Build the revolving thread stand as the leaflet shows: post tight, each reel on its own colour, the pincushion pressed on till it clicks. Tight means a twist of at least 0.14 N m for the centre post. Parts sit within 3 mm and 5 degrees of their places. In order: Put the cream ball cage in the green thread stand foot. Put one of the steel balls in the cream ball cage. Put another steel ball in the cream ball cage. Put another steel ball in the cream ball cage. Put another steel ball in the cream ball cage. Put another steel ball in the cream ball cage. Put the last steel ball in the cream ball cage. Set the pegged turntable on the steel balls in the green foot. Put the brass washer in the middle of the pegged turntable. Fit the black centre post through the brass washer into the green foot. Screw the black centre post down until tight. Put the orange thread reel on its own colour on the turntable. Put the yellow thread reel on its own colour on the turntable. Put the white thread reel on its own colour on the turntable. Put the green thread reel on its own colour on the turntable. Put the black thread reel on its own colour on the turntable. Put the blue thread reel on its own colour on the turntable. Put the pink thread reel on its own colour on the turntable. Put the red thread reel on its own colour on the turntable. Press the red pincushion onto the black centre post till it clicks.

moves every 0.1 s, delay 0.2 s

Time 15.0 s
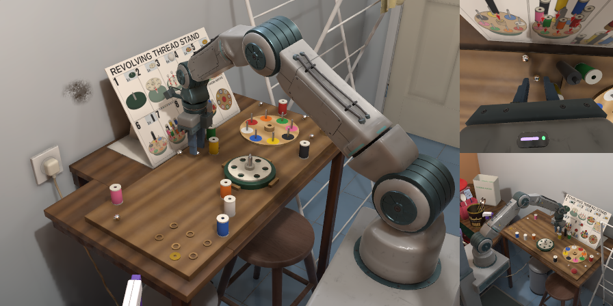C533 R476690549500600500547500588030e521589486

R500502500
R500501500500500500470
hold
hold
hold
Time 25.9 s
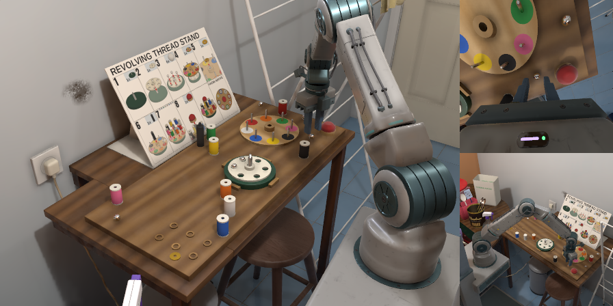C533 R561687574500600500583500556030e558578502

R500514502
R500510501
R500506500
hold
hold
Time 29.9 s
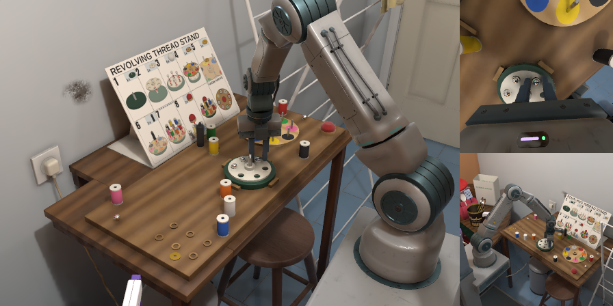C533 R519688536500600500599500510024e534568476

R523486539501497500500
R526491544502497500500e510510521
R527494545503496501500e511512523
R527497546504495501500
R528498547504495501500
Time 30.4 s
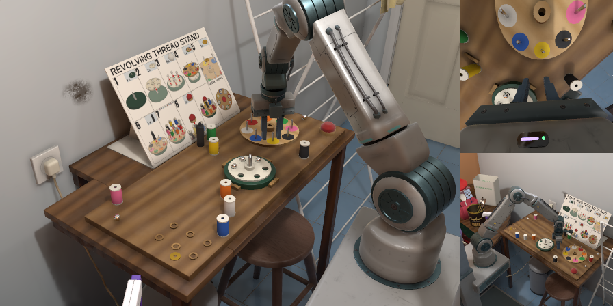C533 R530681555500600503599500514030e539569482

R527499546504495500500
R527498546504496500500
R527499546503496501500
R528501546503495501500
R527504546504495501500
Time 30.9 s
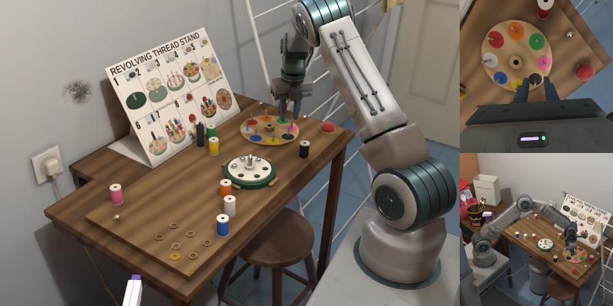C533 R545679580498600509597500523030e547577497

R524508542503496501500
R521513535503498501500
R515515525502499501500
R507514513501499500500
R502510505501499500500
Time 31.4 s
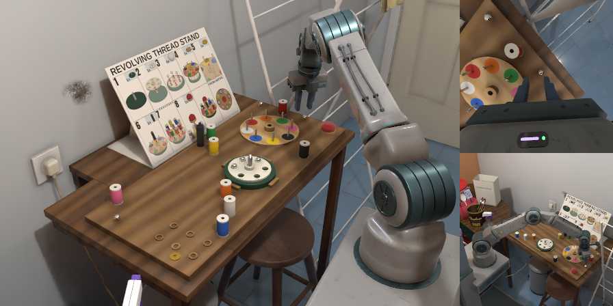C533 R558684603496599513596500530030e559593511

R500505501
hold
hold
hold
hold
R500506500
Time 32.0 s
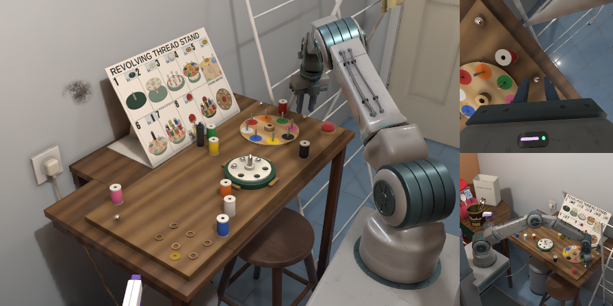C533 R559687605495599514595500531030e560598514

R500513501
R500515501
R500511500
R500505499
hold
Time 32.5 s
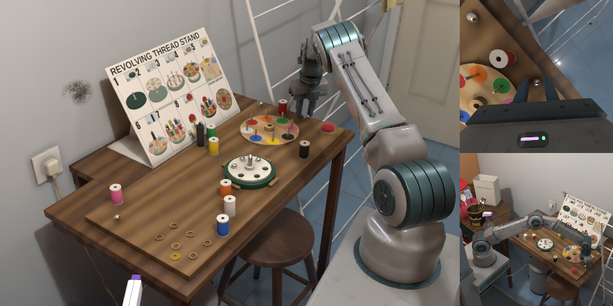C533 R559692605495599514595500531030e560600515

hold
R500500500500500500470
hold
hold
hold
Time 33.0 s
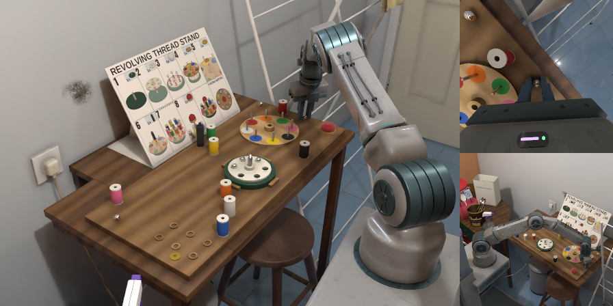C533 R559693605495599514595500531014e560600516

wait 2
R499490499
R498479496
R493470485500498500500
R488468473498495499500
R482474462497492499500
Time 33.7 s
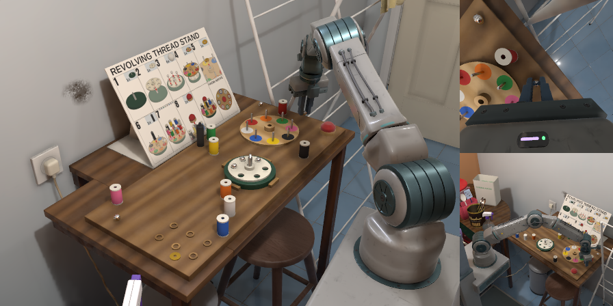C533 R558687603495599514595500531014e560597514

R478485454497491499500e485463471
R476494450497490499500e484467470
R475499449497489499500
R476503449497488498500
R476504449497488498500
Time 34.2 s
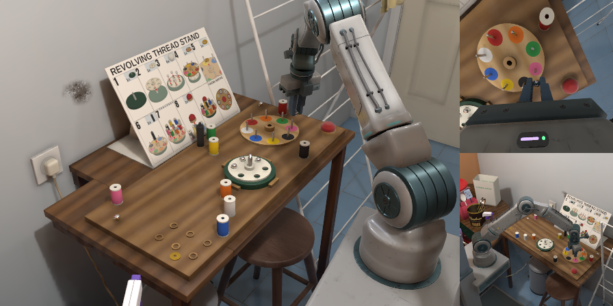C533 R547678580495599510589500546014e554577500

R476505449496488498500
R476505450496488498500
R476505450497488498500
R477506450498489498500
R478508452498490498500
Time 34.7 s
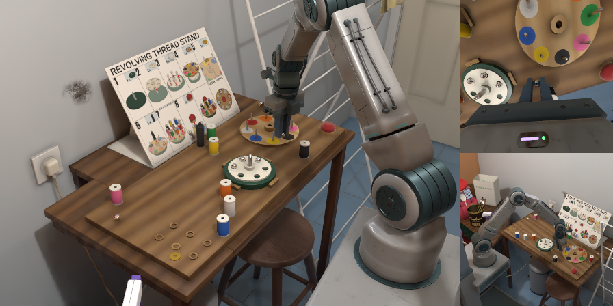C533 R534681553497600504576500565014e549566486

R479510456498491499500
R483512465498493499500
R489512475499496499500
R493512486499498499500
R496510493499499500500
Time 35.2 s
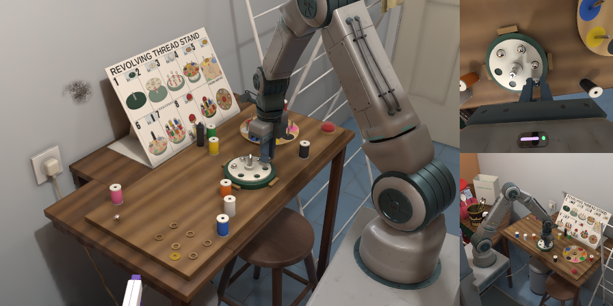C533 R525685531500600501565500576014e544561475

hold
R500501500
hold
R500500500
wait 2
R500500500500500500510
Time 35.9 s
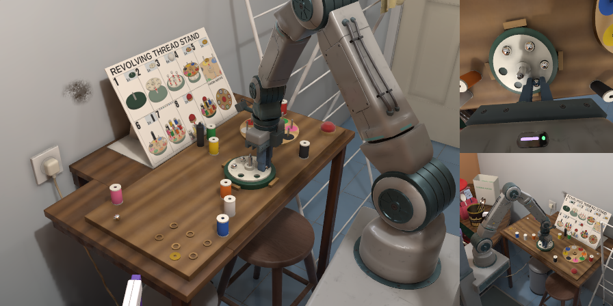C533 R523689527500600500564500577014e542562475

hold
hold
hold
R500495502
R501488505
R501482515501500501506
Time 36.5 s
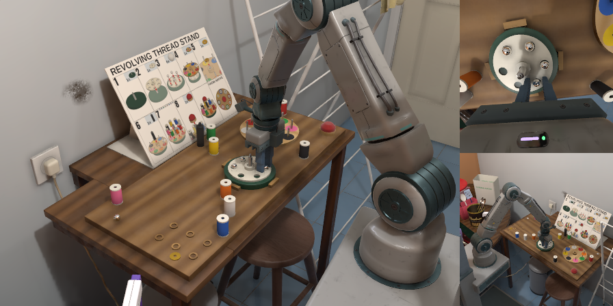C533 R523689527500600500564500577024e542562475

R501480530502501502500
R501484542503502503500
R501490549504503504500
R501494552505504505500
R501497554505504506500
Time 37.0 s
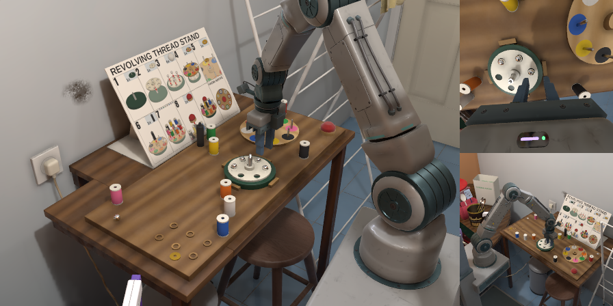C533 R523681539497600503565500576030e546561477

R501499554506504507500
R500500554507504507500e505519524
R500499554507504507500
R500499554507505507500
R501500555508505507500
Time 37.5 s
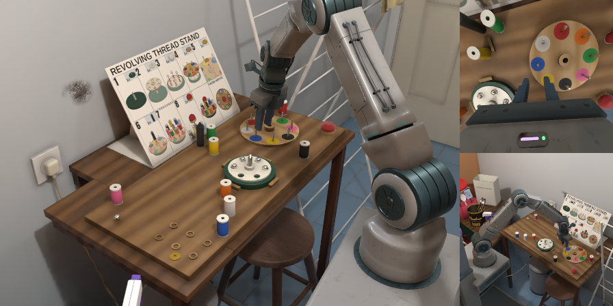C533 R523679568487598513570500571030e549570491

R501500554508504506500
R500500554508504506500
R501500555508505506500
R501502554507505506500
R501505553507504505500
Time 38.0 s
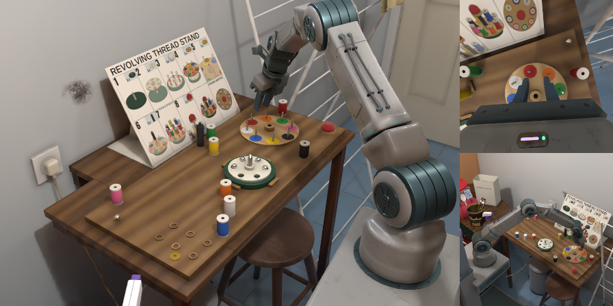C533 R523678597477594527576500565030e553584505

R501510549506503504500
R500514541505502504500
R500516529504502503500
R500515515
R499510505
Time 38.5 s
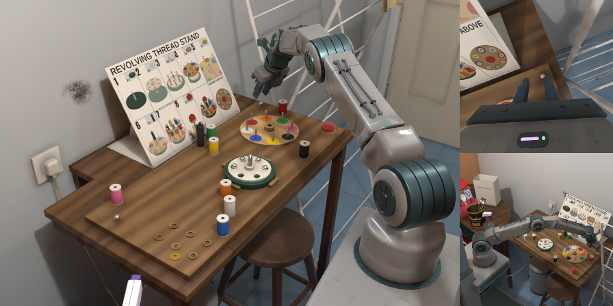C533 R524682624471588538580500560030e557610518

hold
R500501501
hold
hold
hold
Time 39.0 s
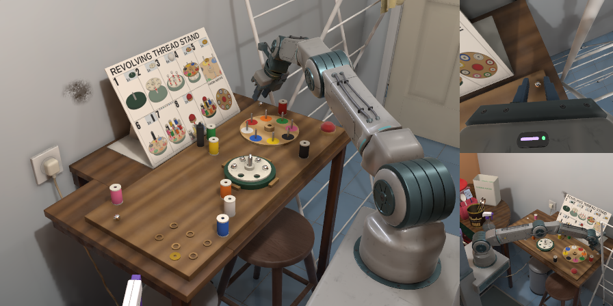C533 R524686628471587540580500559030e558619520

R501506500
R502513500
R501515500
R500511500
R500505500501500500500
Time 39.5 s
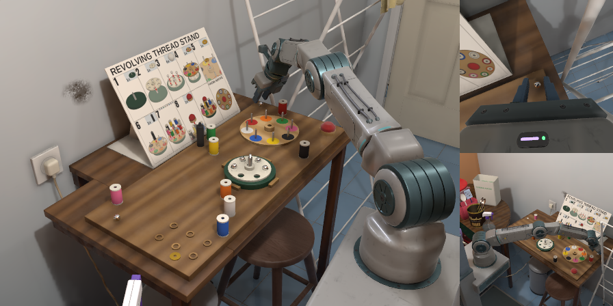C533 R524689628471587540580500559030e558620521

hold
hold
R500500500500500500470
hold
hold
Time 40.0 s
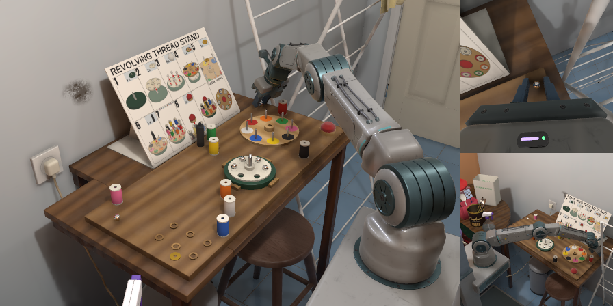C533 R524692628471587540580500559030e558621521

hold
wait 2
R500492497
R499483492
R498475480499500499500
R497475466497500498500
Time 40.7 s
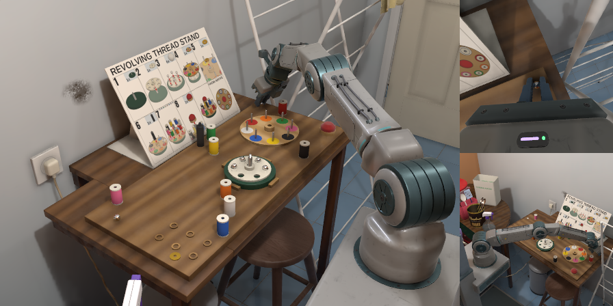C533 R524692628471587540580500559014e558619520

R496478455496500497500
R496484450495500497500
R496489448494500496500
R496491447493500496500e486462470
R496492447493500495500e485467470
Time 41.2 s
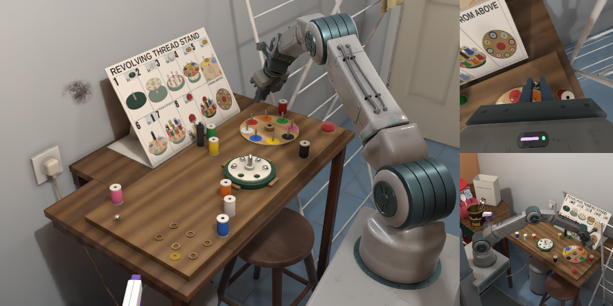C533 R523680609474589537581500559014e555591510

R496493447493500495500
R496494447493501495500
R496494447493501495500
R495493447493500495500
R496493447493500495500
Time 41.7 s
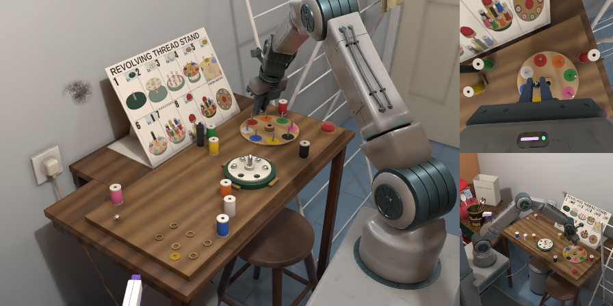C533 R521676580481595526581500559014e549573493

R496493447493500495500
R496494447493500495500
R496495447493501495500
R496497447493501495500
R495504448493500495500
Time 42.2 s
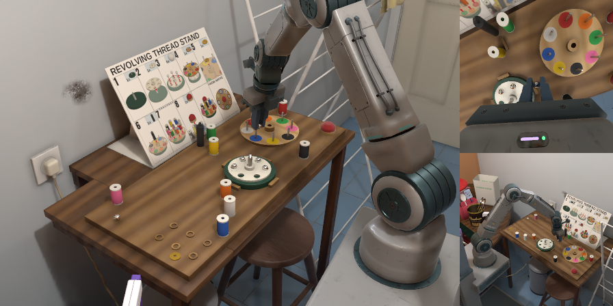C533 R519672551490598515581500559014e546561476

R495512450494500496500
R496522459495500497500
R498529469496500497500
R499529481497500498500
R499524491498500499500
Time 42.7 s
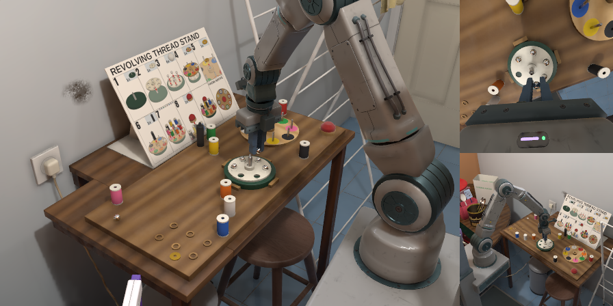C533 R517677524497600504581500558014e543556465

R500517497498500499500
R500512499
R500506500
hold
hold
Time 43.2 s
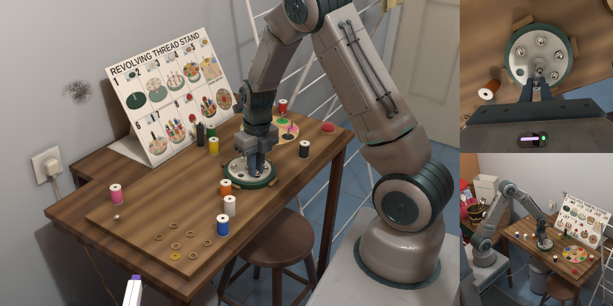C533 R516689519500600500581500558014e538561469

hold
hold
R500500500500500500510
hold
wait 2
R499495499
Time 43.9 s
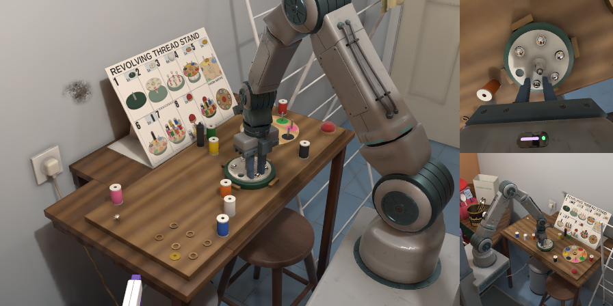C533 R517689519500600500581500558024e538561469

R497486498
R488479494500500500506
R475477489
R462481483
R454488480
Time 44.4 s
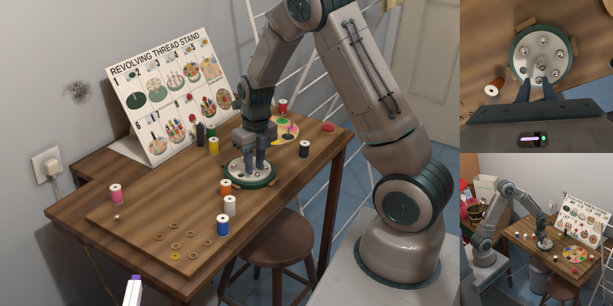C533 R514684518500600500581500558024e539559466

R452496478
R451501478e476510484
R450503478
R450504477501499500500
R451505477
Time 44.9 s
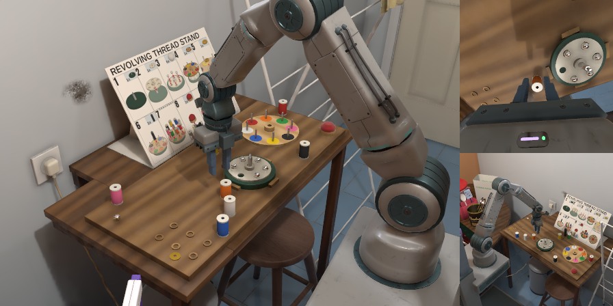C533 R490678506500600500581500558030e530560456

R451505477
R450505478
R450504478
R451505477500499501500
R451506477
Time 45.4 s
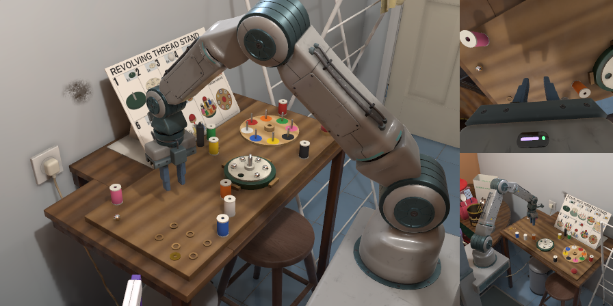C533 R463681493501600500581499559030e517569449

R454508479
R459509482
R469509486
R481509492
R491507496
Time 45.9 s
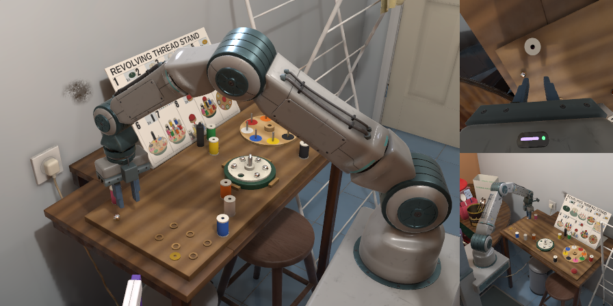C533 R438685481500600500580500560030e505582444

R497503499
hold
hold
hold
hold
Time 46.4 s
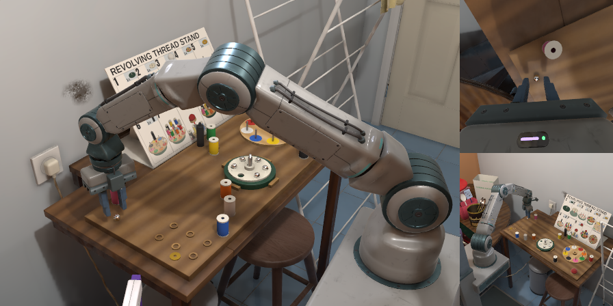C533 R433687479500600500580500560030e502587444

R500507499
R501513499
R501515499
R500511500
R500506500
hold
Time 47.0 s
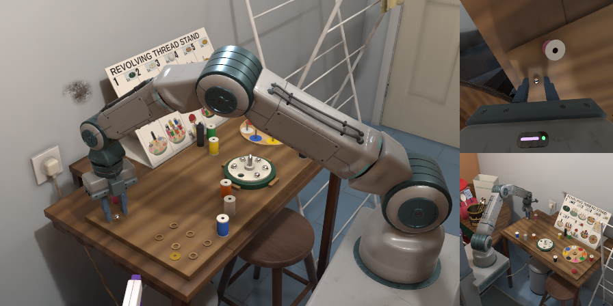C533 R433692478500600500580500560030e501589444

hold
R500500500500500500470
hold
hold
hold
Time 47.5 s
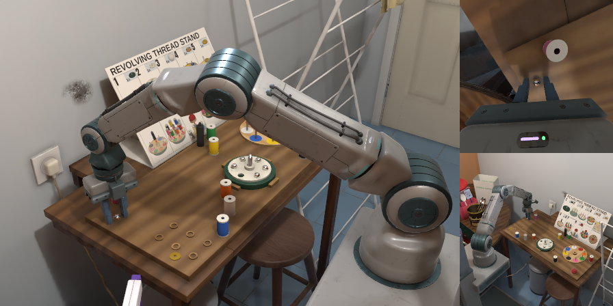C533 R433693478500600500580500560015e500590444

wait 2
R506493502
R513487506
R525484514500502500500
R536486520500505500500
R543488522499508500500
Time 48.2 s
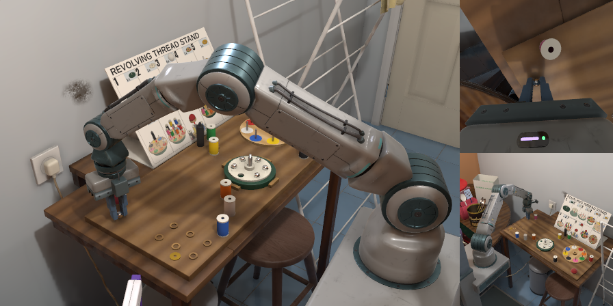C533 R435691480500600500580500560014e502587444

R546490524500509499500
R546492524500510499500
R546493524500511500500
R547493525500511500500e518483507
R547493524500511499500
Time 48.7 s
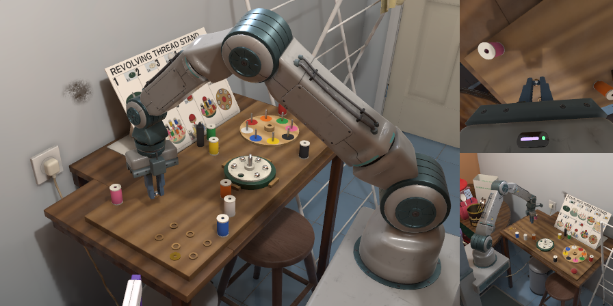C533 R458685492500600500588500548014e513573449

R546494524500512499500
R546494524500512500500
R547496525500511500500
R546498524500510500500
R543504523500509500500
